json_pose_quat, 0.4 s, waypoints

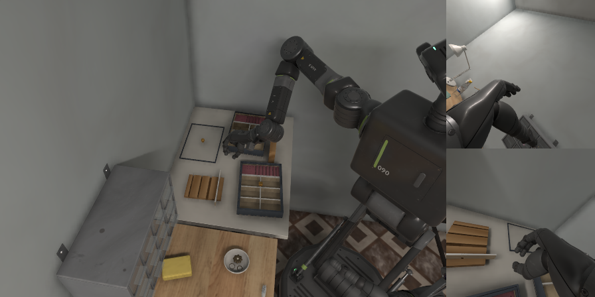R 219 -543 92, 21 -14 -97, 28 -94 19, 17, tips 15 30 125, 24 63 125, 7 63 126, -10 40 66, -22 39 60. L 510 96 480, 37 -92 15, -84 -40 -36, 96, tips 15 12 123, 21 -106 124, 4 -106 125, -13 -107 122, -28 -104 102. Camera 807 170 1075, -42 -55 -72, -79 61 0
{"right": {"position": [0.219, -0.543, 0.092], "rotation": [0.085, 0.981, 0.150, 0.093], "gripper": 0.017, "thumb": [0.015, 0.030, 0.125], "index": [0.024, 0.063, 0.125], "middle": [0.007, 0.063, 0.126], "ring": [-0.010, 0.040, 0.066], "little": [-0.022, 0.039, 0.060]}, "left": {"position": [0.510, 0.096, 0.480], "rotation": [0.301, 0.462, -0.457, 0.698], "gripper": 0.096, "thumb": [0.015, 0.012, 0.123], "index": [0.021, -0.106, 0.124], "middle": [0.004, -0.106, 0.125], "ring": [-0.013, -0.107, 0.122], "little": [-0.028, -0.104, 0.102]}}

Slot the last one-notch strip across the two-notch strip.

{"right": {"position": [0.292, -0.514, 0.083], "rotation": [0.001, 0.926, 0.357, 0.122], "index": [0.024, 0.062, 0.126], "middle": [0.007, 0.063, 0.125], "little": [-0.021, 0.039, 0.060]}, "left": {"position": [0.510, 0.095, 0.480], "rotation": [0.301, 0.463, -0.457, 0.697]}}
